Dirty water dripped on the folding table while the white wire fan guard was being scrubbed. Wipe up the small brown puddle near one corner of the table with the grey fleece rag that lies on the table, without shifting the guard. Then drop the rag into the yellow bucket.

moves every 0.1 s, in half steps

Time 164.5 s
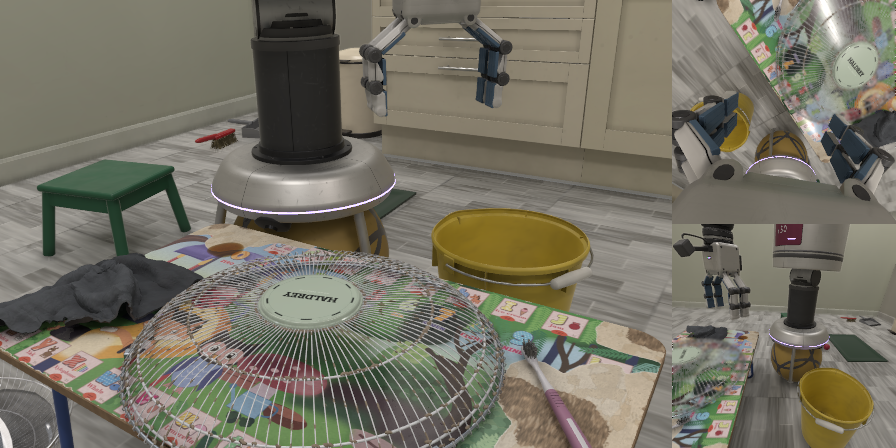C522 R528539430500600500402500481120e516399459

hold
R500506500
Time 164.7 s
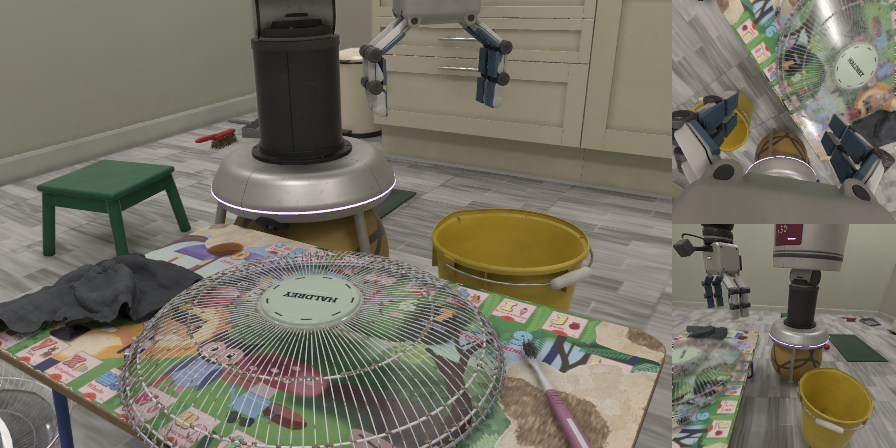C522 R528539430500600500402500481120e516399459

R500518500e500518500
R500532500e500532500
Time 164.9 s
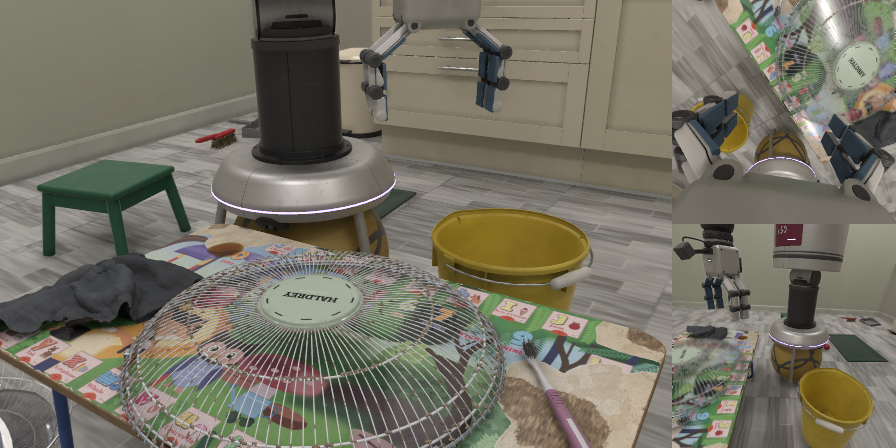C522 R528540430500600500402500481120e516400459

R500536500e500536500
R500522500e500522500
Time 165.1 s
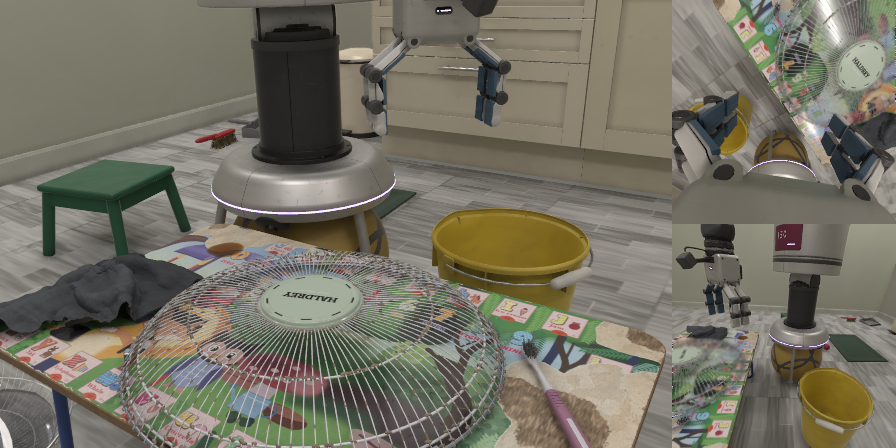C522 R528545430500600500402500481120e516404459

hold
R500500500
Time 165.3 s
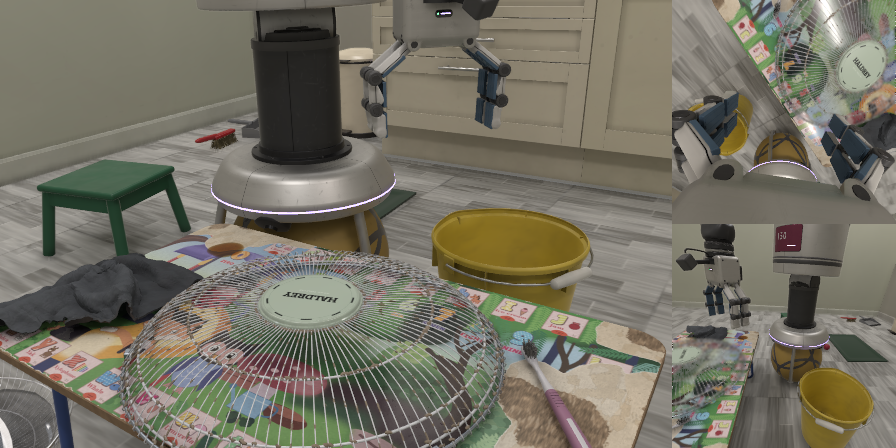C522 R528545430500600500402500481120e516405459

hold
hold
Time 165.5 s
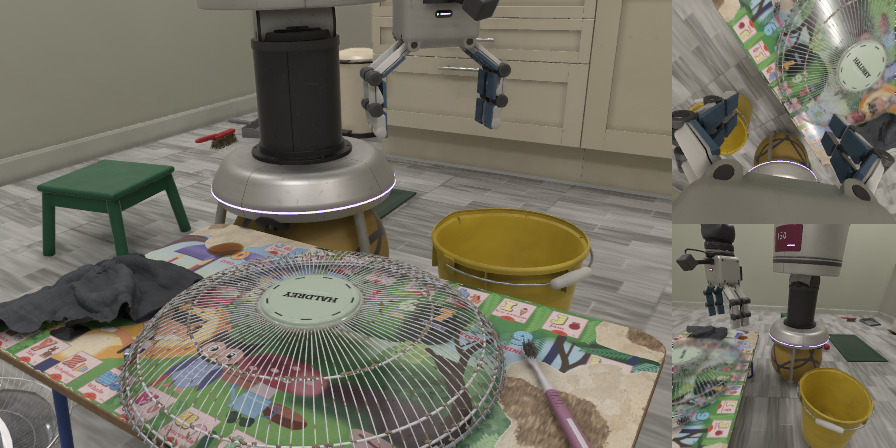C522 R528545430500600500402500481120e516405459

hold
R481504500500504500500
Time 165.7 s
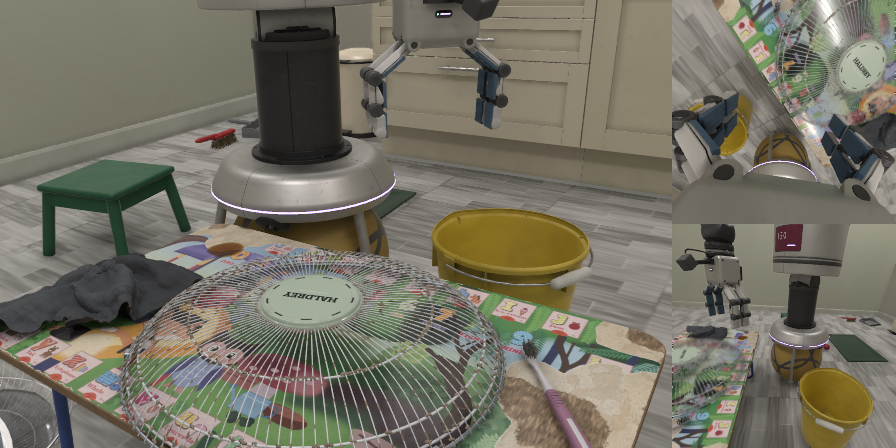C522 R528545430500600500402500481120e516405459

R461508502503506501497
R428514504506512501500
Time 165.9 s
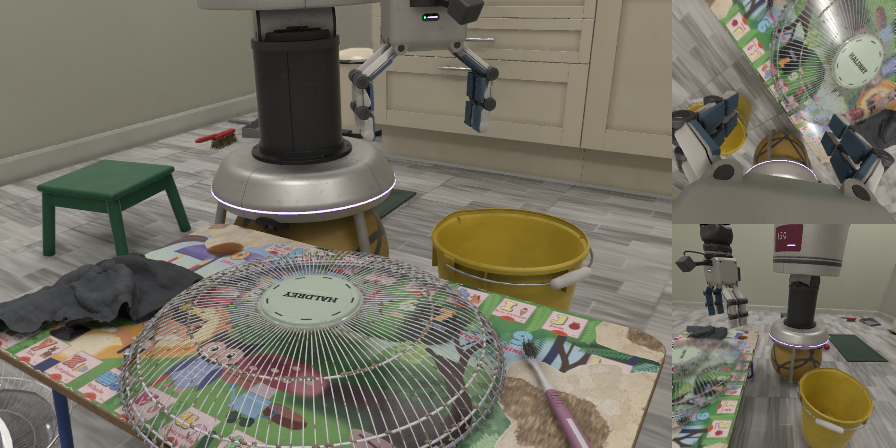C522 R524546431500600501401500484118e514405458

R407518504506516501494
R389520506506520501500
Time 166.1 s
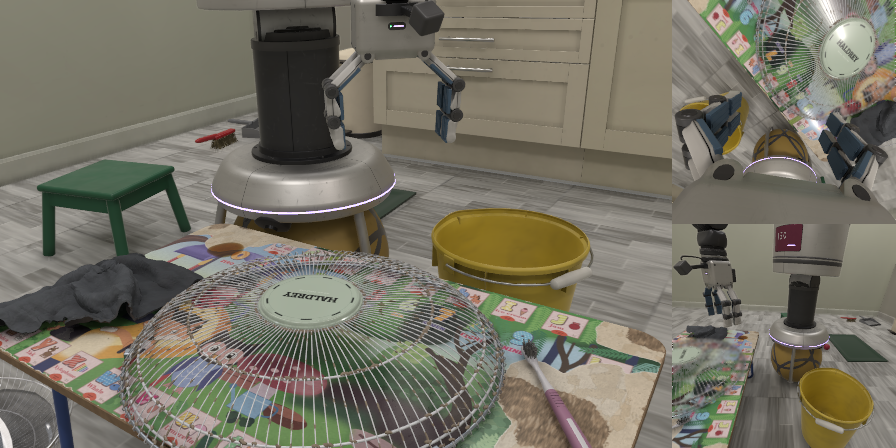C522 R514548431500600503401500490114e508406456

R383520505504522502497
R381522504504524502500
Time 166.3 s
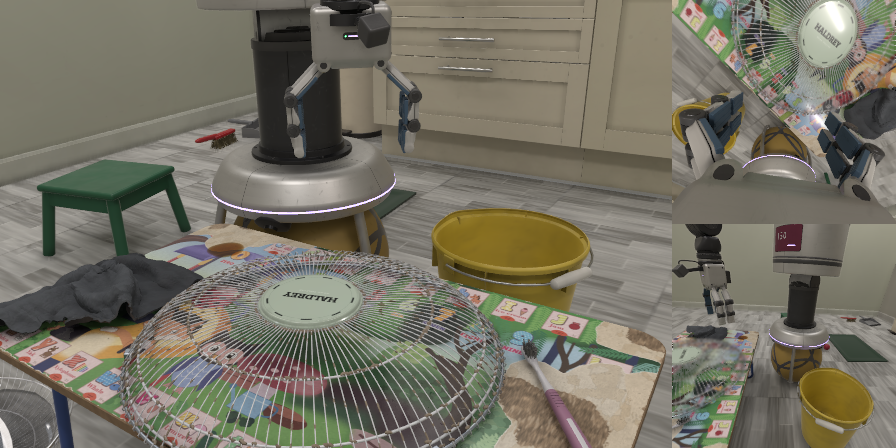C522 R502550431500600505400500498111e500407454

R383522505503524501497
R381522504501524502500
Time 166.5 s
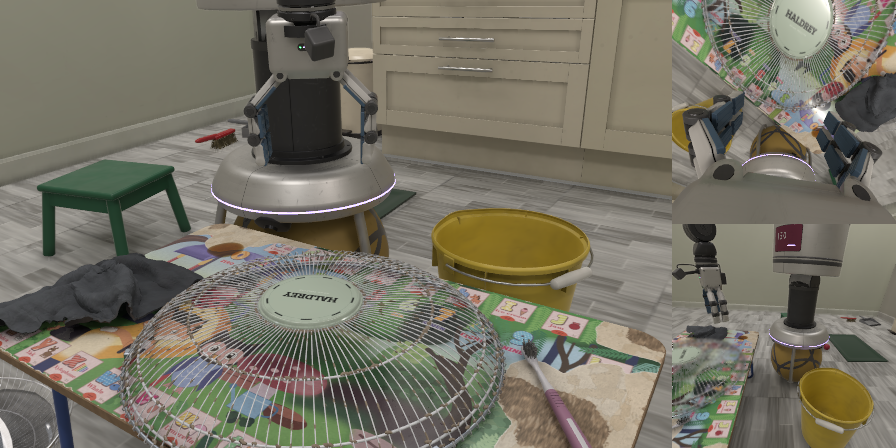C522 R494552431500600506400500504109e491409453

R381522504498524501497
R382522506498524501500
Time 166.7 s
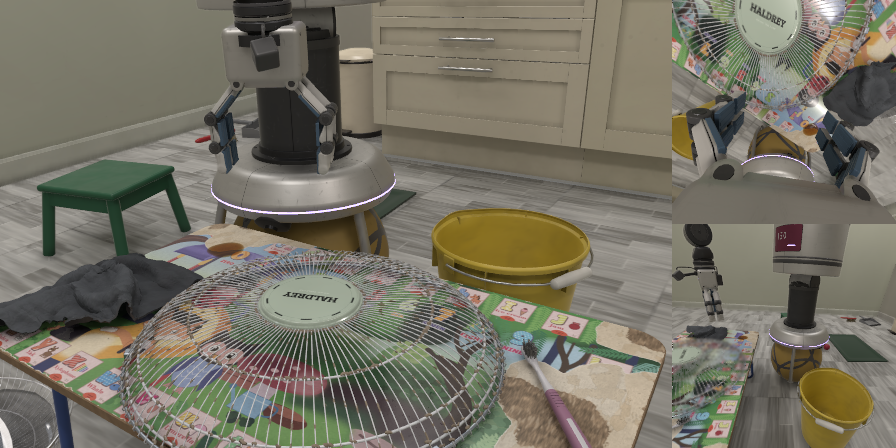C522 R482554432500600505401500512106e482411452

R382522506498524501497
R382522506497524502500
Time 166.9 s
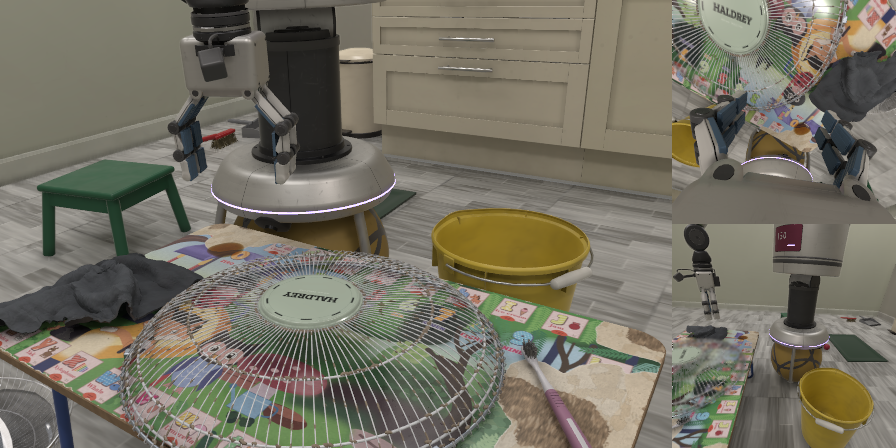C522 R467556432501600505403500522103e472413453

R382522506494524502497
R385528506492524503500
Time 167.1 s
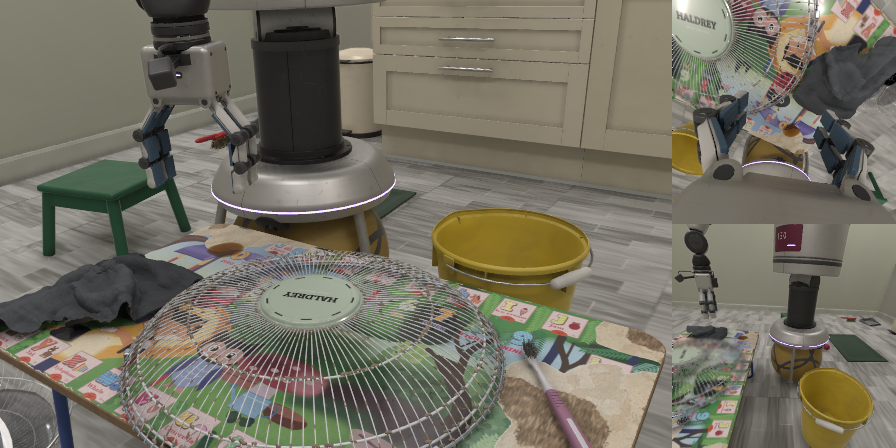C522 R456559433501600502405501530101e463415454

R386532505492522503497
R389542506492520505500
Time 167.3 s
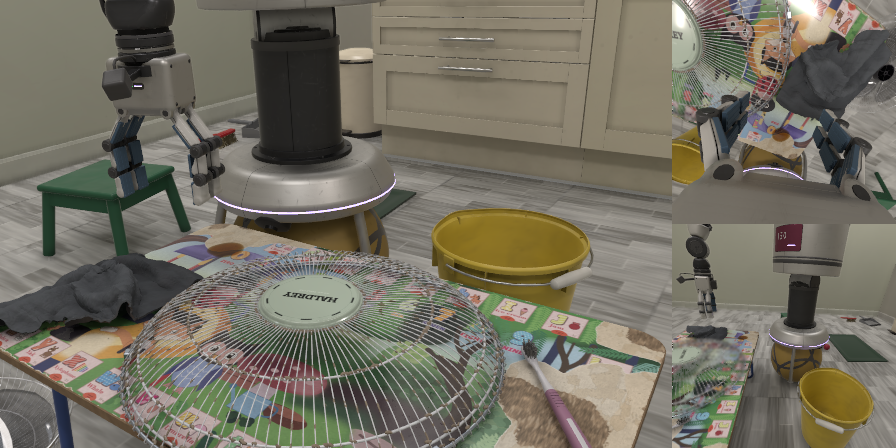C522 R445562433501600500407501537098e455419457

R391550505492520505500
R403558506490516507500
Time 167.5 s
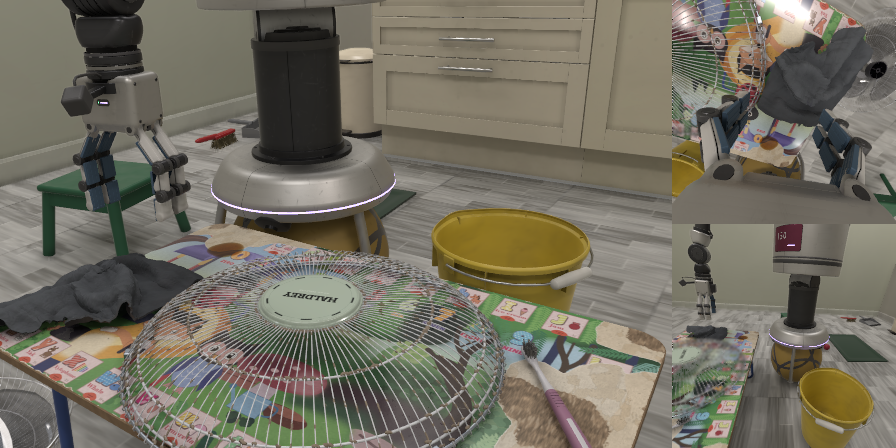C522 R434567434499600497410501543098e448424460

R415560505490514507497
R437552506490510507500
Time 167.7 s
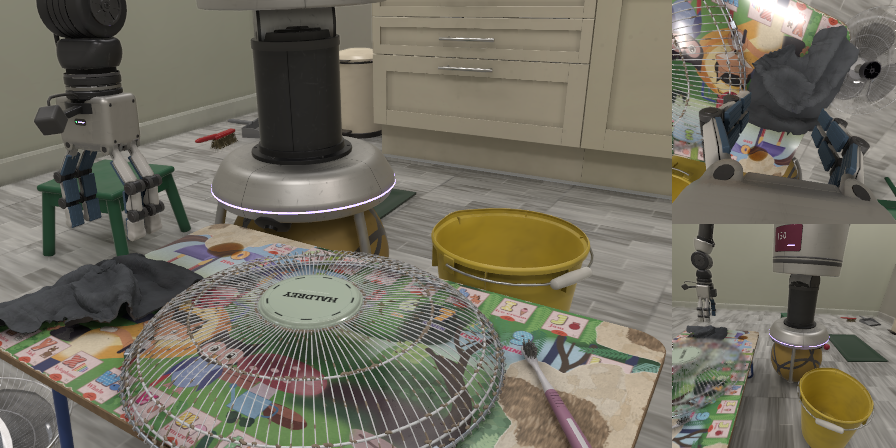C522 R426573434497600494412501547095e443431464

R456538502493506504500
R478520500
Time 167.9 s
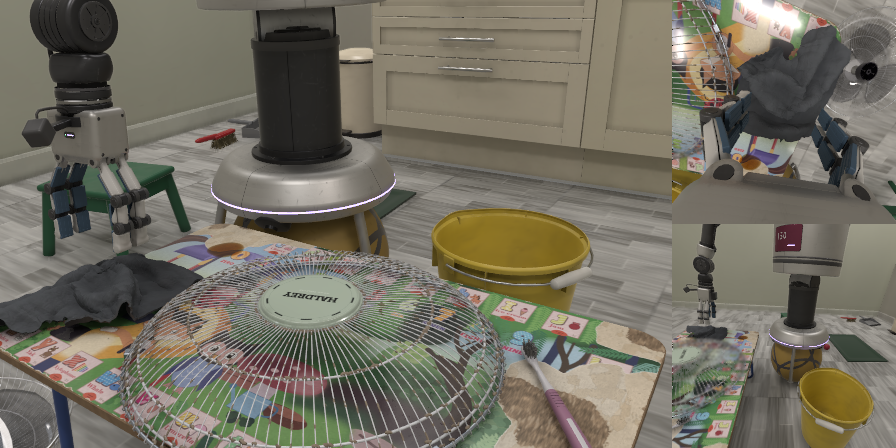C522 R423577435496600492413501549095e441436467

hold
hold
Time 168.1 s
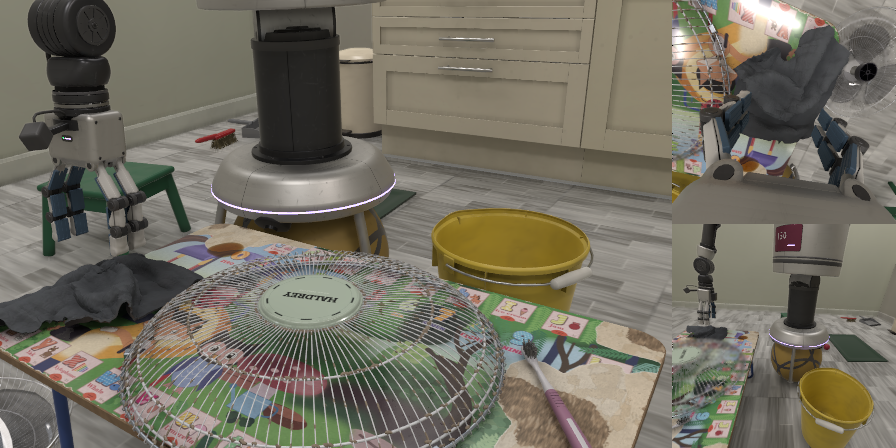C522 R422577435496600492413501549095e440437468

hold
hold
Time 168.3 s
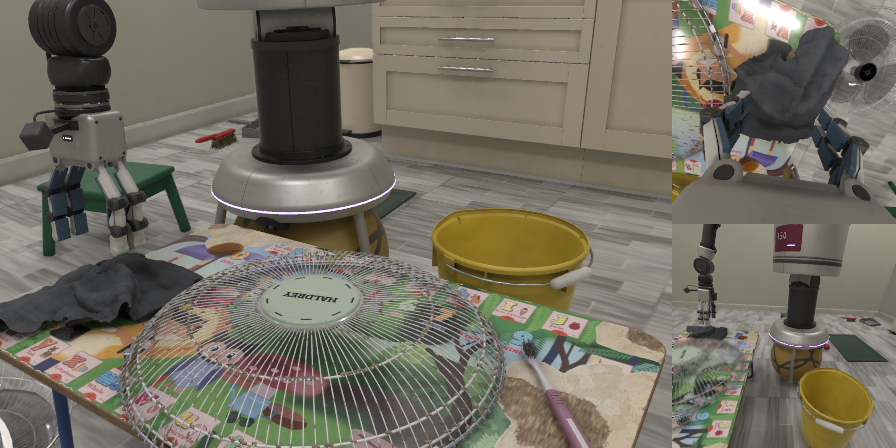C522 R422577435496600492413500549095e441437468

R500510500498500501500
R500522500497500502500
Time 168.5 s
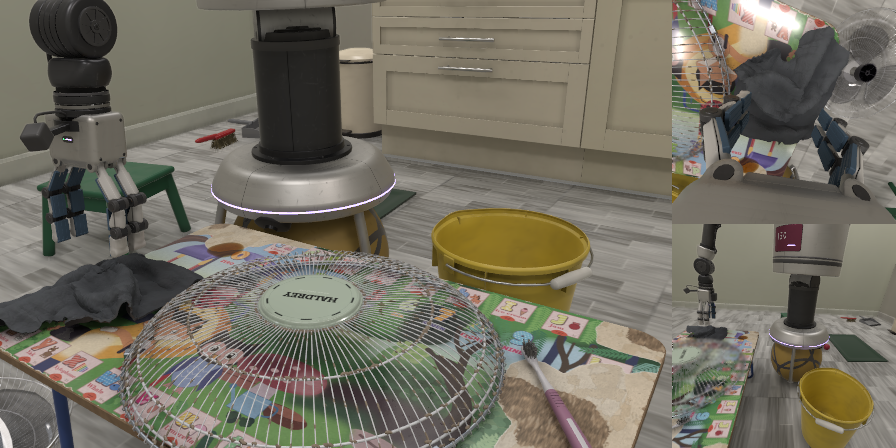C522 R422577434496600491413500549095e441438468

R500540500495500503500
R499550498493500504500
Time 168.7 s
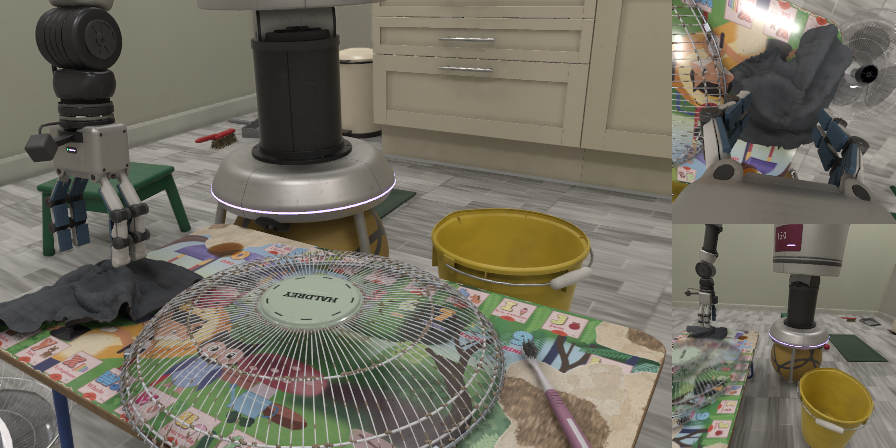C522 R422582434494599489413500549095e441441469

R499554498493500504500
R499552498493500504460
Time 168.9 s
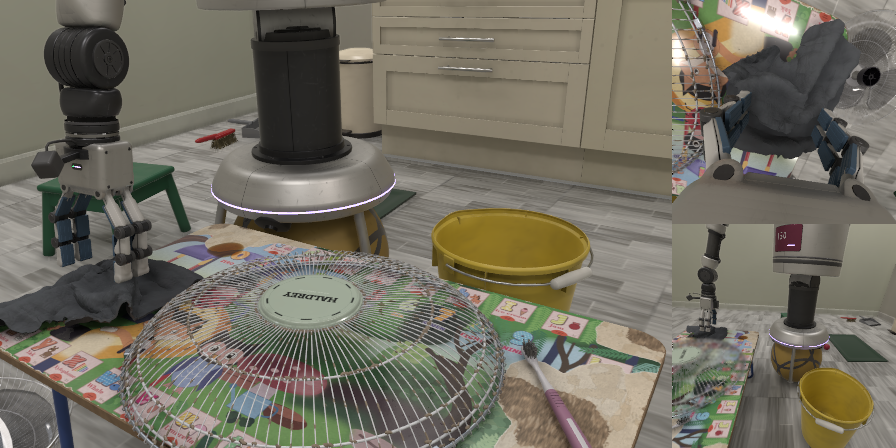C522 R422587434493599487413500548095e443448471

R500542500493500504460
R502530499493500504460
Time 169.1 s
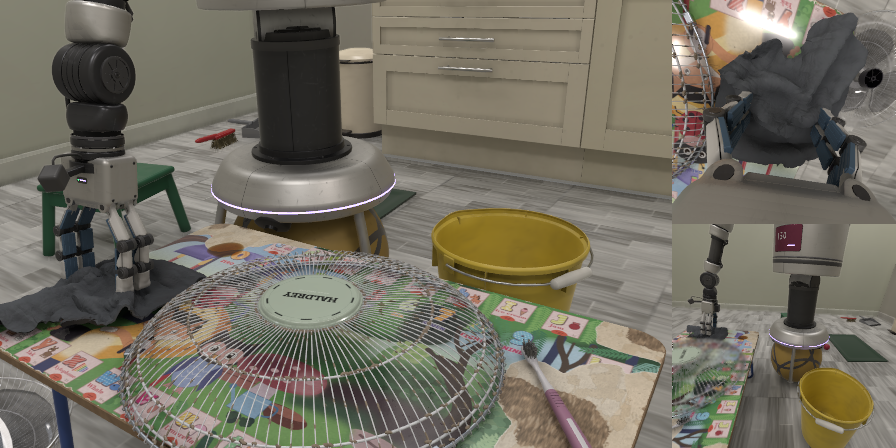C522 R422591434492599486413500549092e444453474

R502516499495500503490
R500506500498500501490
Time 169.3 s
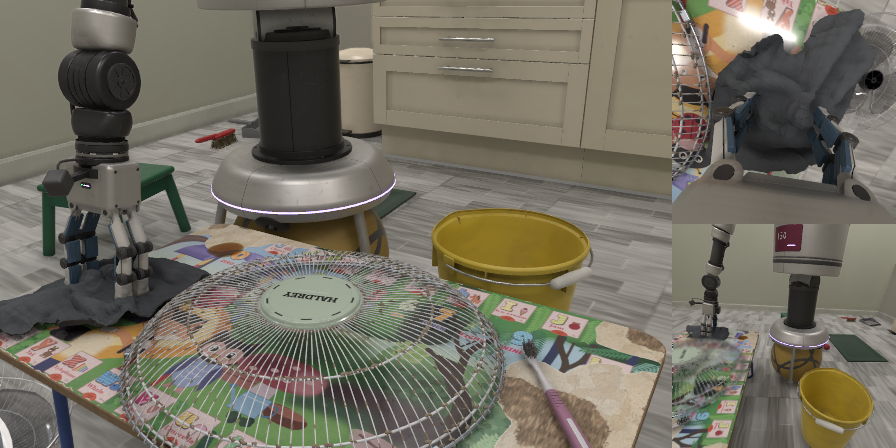C522 R422593434491598484413500549082e445455475

R499500498500500500490
R500500500500500500490
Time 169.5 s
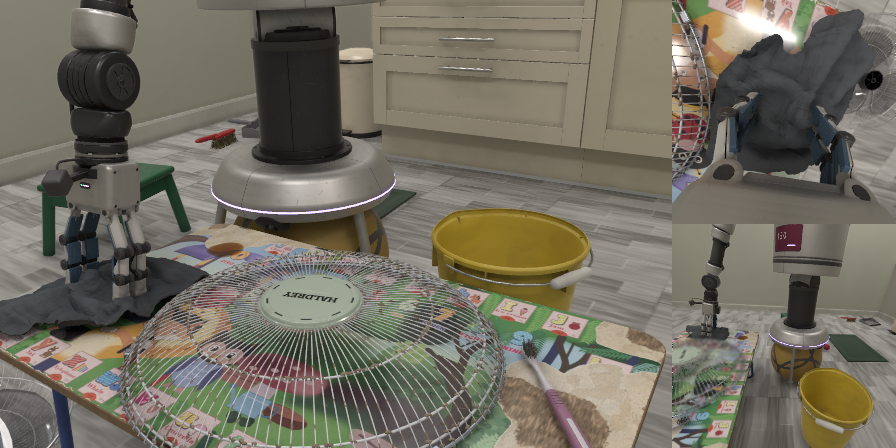C522 R422593434491598484413500549073e445455475

R500500500500500500490
R501500502500500500490
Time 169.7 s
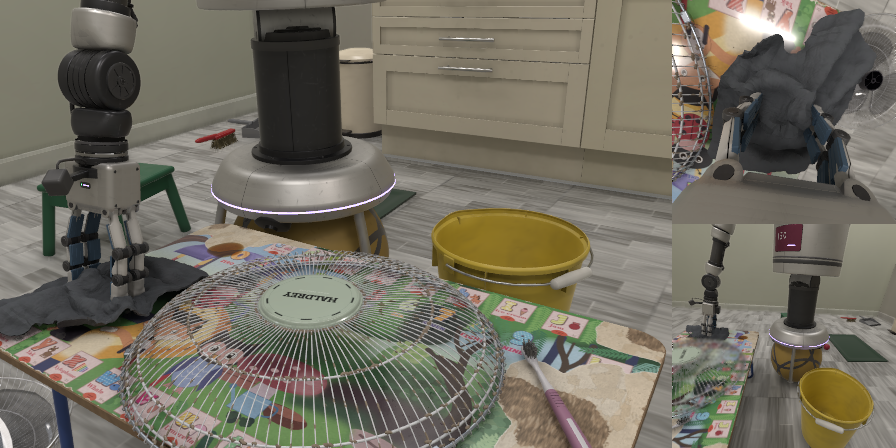C522 R422593434491598484413500549069e445455475

R498502501500500500490
R501502502500500500490
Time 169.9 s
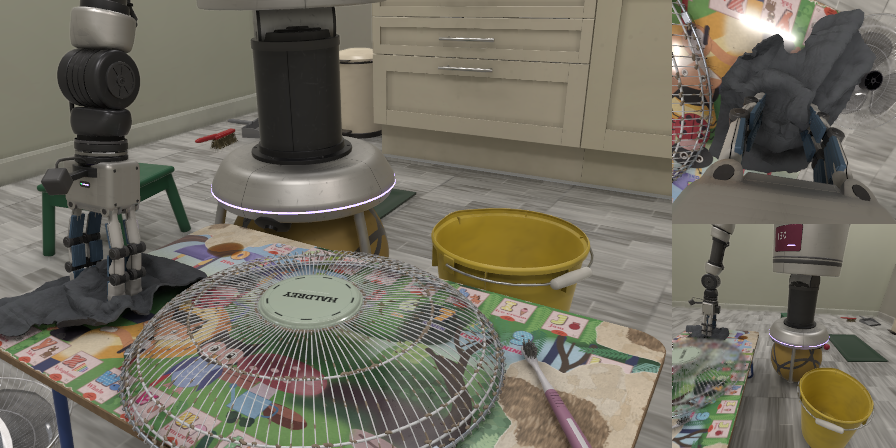C522 R422592434491598484413500549058e445455475

R501504502500500500490
R501504502500500500490
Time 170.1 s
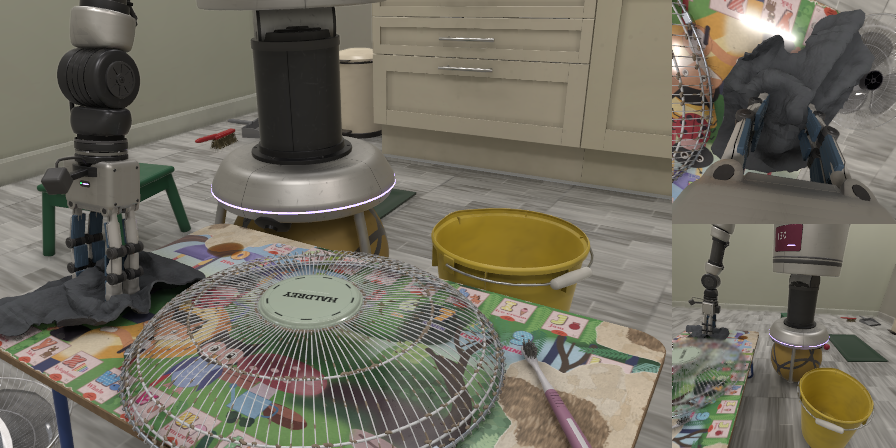C522 R422592434491598484413500549048e445455475

R498504501500500500490
R498506501500500500490
